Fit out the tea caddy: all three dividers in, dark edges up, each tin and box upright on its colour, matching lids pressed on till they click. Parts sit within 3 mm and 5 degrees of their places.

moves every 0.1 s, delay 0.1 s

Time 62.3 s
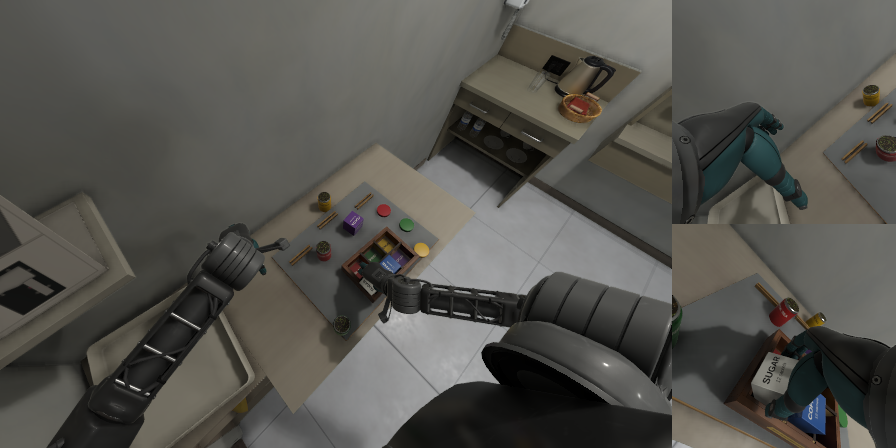C562 R533708308516598513434501575073t515503625i524591625m506591625r490541566e624625264 L448642309500600501555500416096t515512623i521394624m504394625r487393622e414605209

R496499496506501494500
R497499497505501494500
R498499497505501494500
R498500498
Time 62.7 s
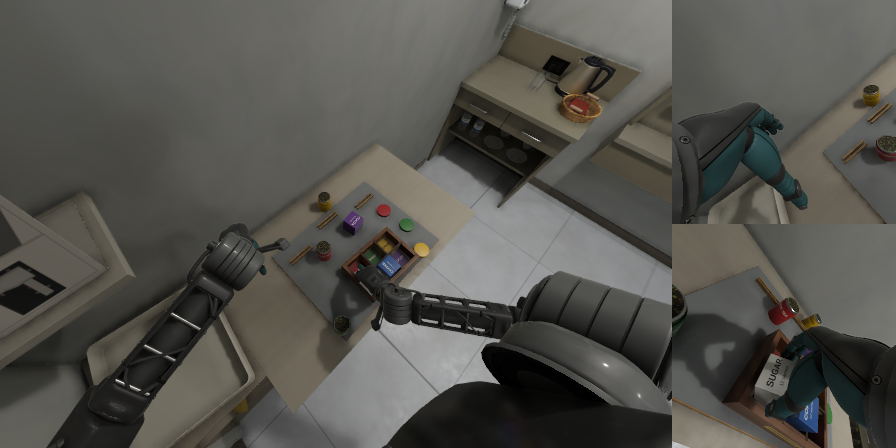C562 R532708306526594521435501576073t515503625i524591625m506591625r490541566e620630259 L448642309500600500555500416096t515512623i521394624m504394625r487393622e414605209

R499500499501500499500
hold
hold
hold
hold
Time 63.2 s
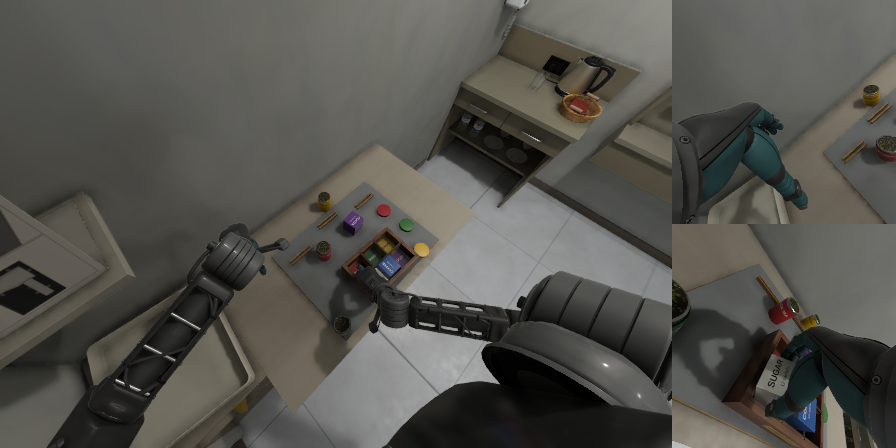C562 R531708306527593523435500576073t515503625i524591625m506591625r490541566e618631258 L448642309500600501555500416096t515512623i521394624m504394625r487393622e414605209

Rt500504499i500492500m500494500
Rt500510499i500486500m500488500
Rt500511500m500488500
Rt500505500i500499500m500495500
Rt500502500i499499500m500501500
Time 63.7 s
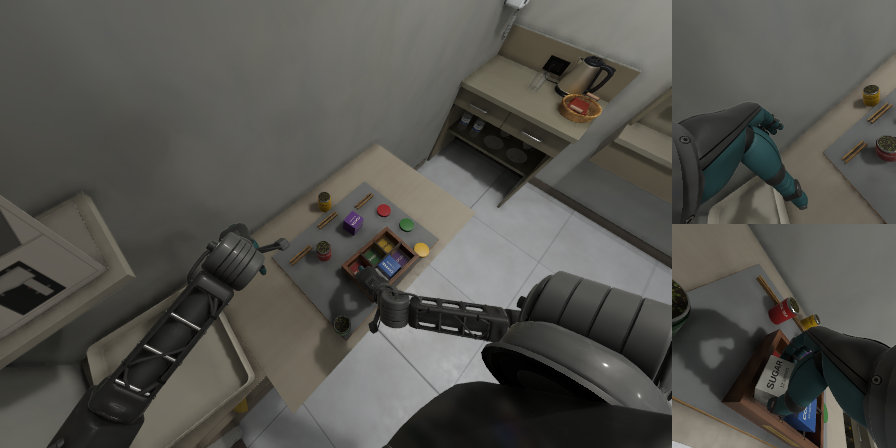C562 R531708306527593523435500576056t515509624i524580625m506580625r490541566e618631258 L448642309500600501555500416096t515512623i521394624m504394625r487393622e414605209

Rt500506500i499497500m500499500r500500499
Rt500507500i499495500m500497500r500500497
R500497501t500508500i500495500m500496500
R500495502499500501500i500495500m500496499r500500497e504497506
R502492502496500504500r500500497
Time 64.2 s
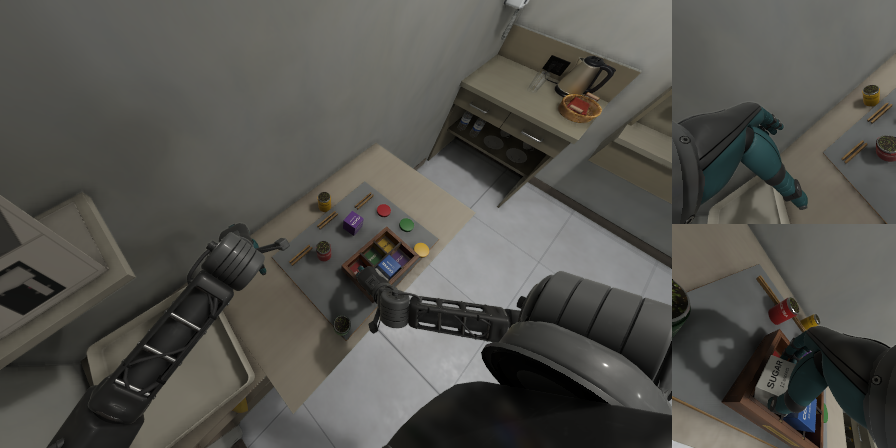C562 R531707306527593523435500576055t515511624i524580625m506581625r490541563e619631258 L448642309500600500555500416096t515512623i521394624m504394625r487393622e414605209

R503490503494500507500
R505490504492500510500r500500497
R506490504489500512500
R507491505488501512500
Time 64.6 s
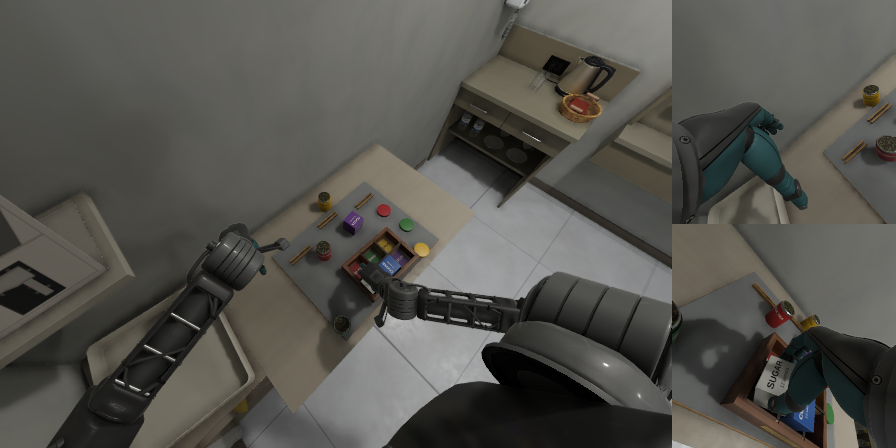C562 R532703307518597515435500576054t515511624i524579626m506580625r490541560e624626262 L448642309500600501555500416096t515512623i521394624m504394625r487393622e414605209

R506493506488501513500r500501499
R506495505488500513500
R507496505488500513500
R506498505489500512500
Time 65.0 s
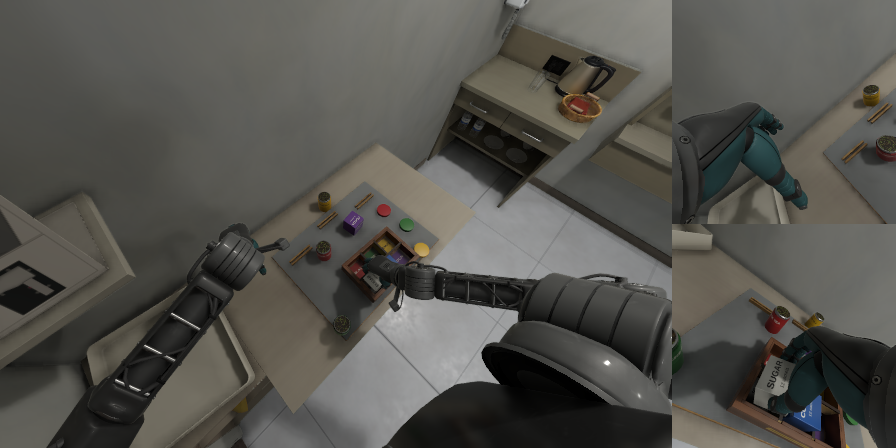C562 R534700309498600497435501576054t515511624i524579626m506580625r490542558e632615269 L448642309500600501555500416096t515512623i521394624m504394625r487393622e414605209

R505499504491500510500
R504499503493500508500
R503500503495501506500
R501500502497501503500
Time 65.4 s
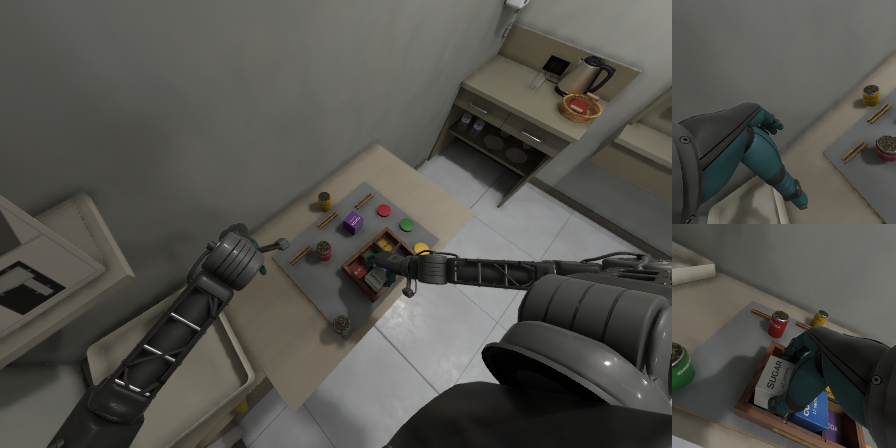C562 R536699310483597483435501576054t515511624i524579626m506580625r490542558e635606276 L448642309500600501555500416096t515512623i521394624m504394625r487393622e414605209

R500500500499500501500
hold
hold
hold
hold
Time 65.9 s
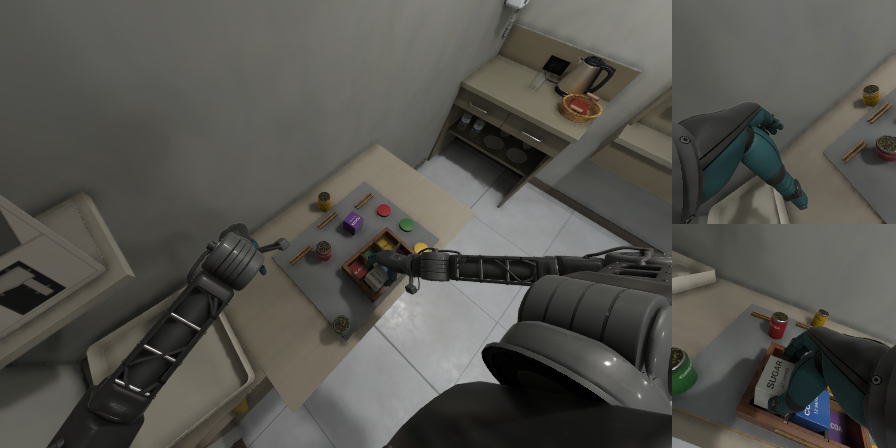C562 R536699310479596481435501576054t515511624i524579626m506580625r490542558e635605278 L448642309500600501555500416096t515512623i521394624m504394625r487393622e414605209

R500501501497500502500
R500501502495501505500
R500502502
R500505500
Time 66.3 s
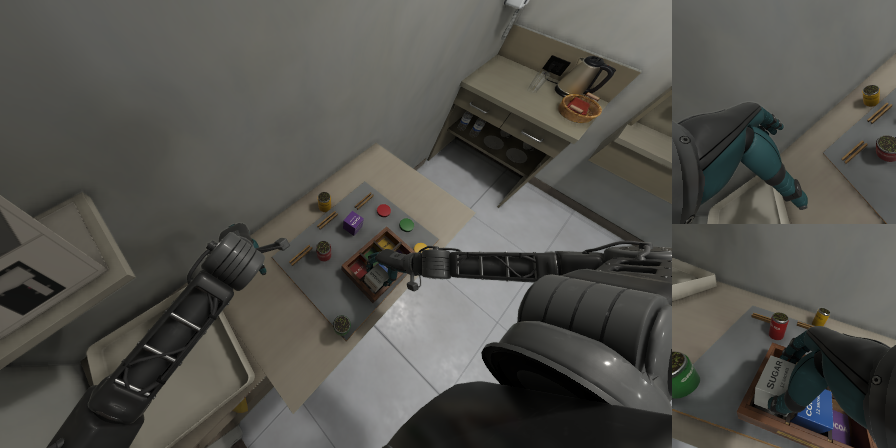C561 R536699311476594478436502576054t515511624i524579626m506580625r490542558e635604280 L448642309500600501555501416096t515512623i521394624m504394625r487393622e414605209

R499511499
R499515501
R499519500
R500519500
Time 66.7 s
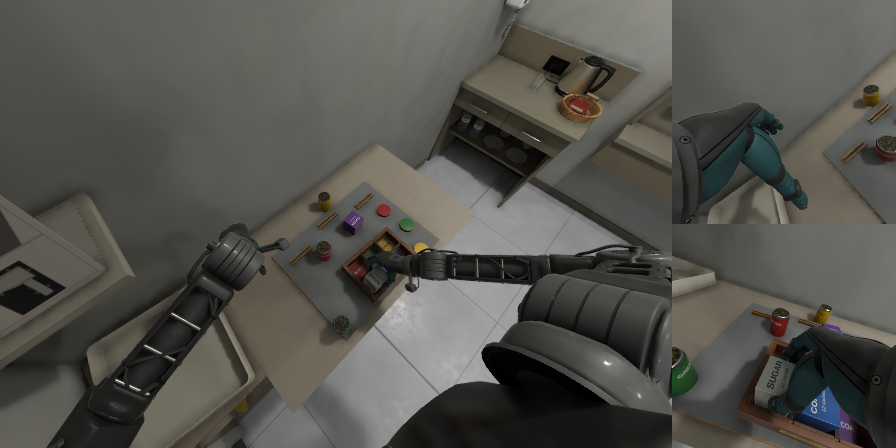C562 R535705311475594477436501577054t515511624i524579626m506580625r490542558e634607279 L448642309500600501555500416096t515512623i521394624m504394625r487393622e414605209

R500514500
R500509500
R500505500t502508500m500497500r500501499
hold
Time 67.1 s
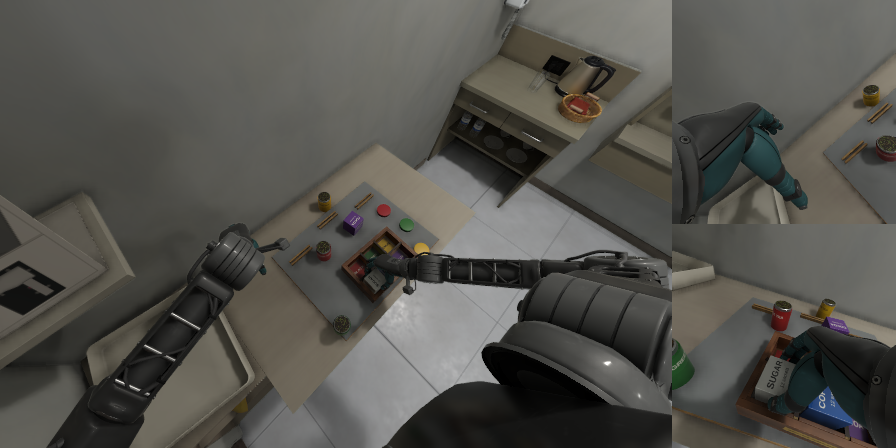C561 R535710311475594477436501577054t515511624i524579626m506580625r490542558e632611278 L448642309500600501555500416096t515512623i521394624m504394625r487393622e414605209

hold
R500501500
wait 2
Rt500504500i500498500m500499500
R500500500t499500500i499500500m500500501
R500499500t500498500i500502500m500502500
R500498500t500496500i500504500m500504500
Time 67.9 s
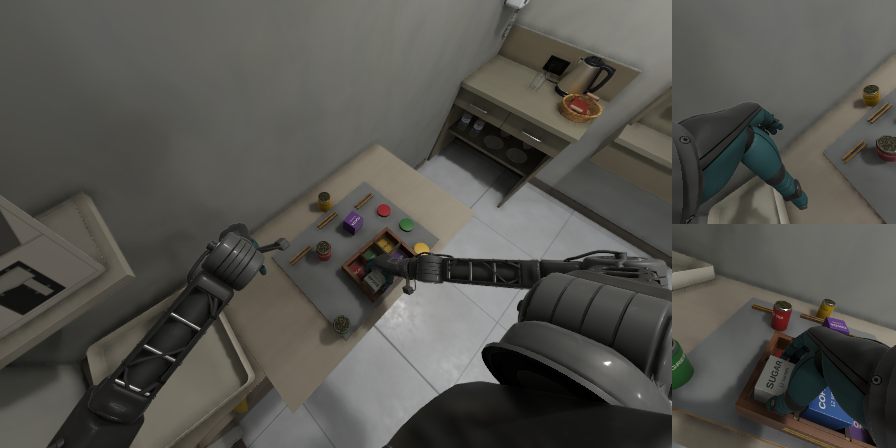C561 R535710311475594477436501577056t515509625i524580626m506580626r490543557e631611278 L448642309500600501555500416096t515512623i521394624m504394625r487393622e414605209

R500491500t500492500i500510500m500510500r500499502
R499483498t500494500m500508500r500499505
R491480488502501498500t500498500i500505500r500499505e505498489
R481481476504502496500r500499505e500513472
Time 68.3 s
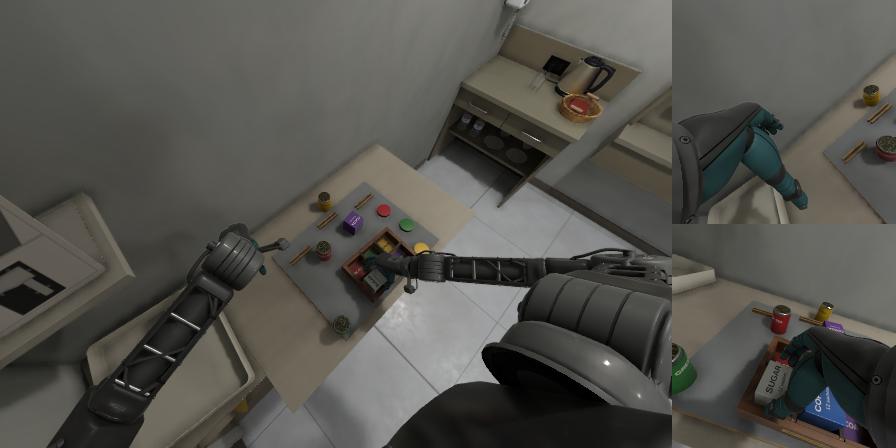C561 R535705310476594478436501577072t515503625i524590626m506589626r490542561e633609279 L448642309500600501555500416096t515512623i521394624m504394625r487393622e414605209

R472487465505503494500r500499504
R468492461506504492500
R466495459507504492500
R466497459507504492500r500500501
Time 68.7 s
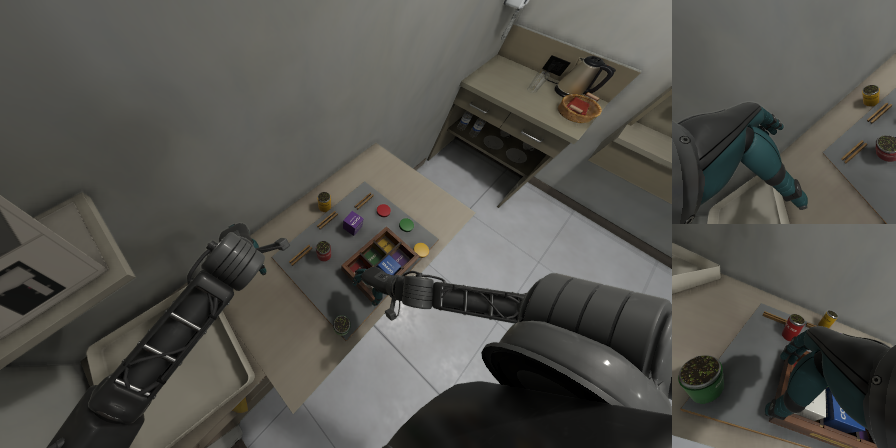C561 R523701295485598486440502580072t515503625i524590626m506590626r490540565e629620262 L448642309500600500555500416096t515512623i521394624m504394625r487393622e414605209

R466499459507504492500e464530451
R467502461507504492500e462524457
R473506468505503494500
R480508476504502496500
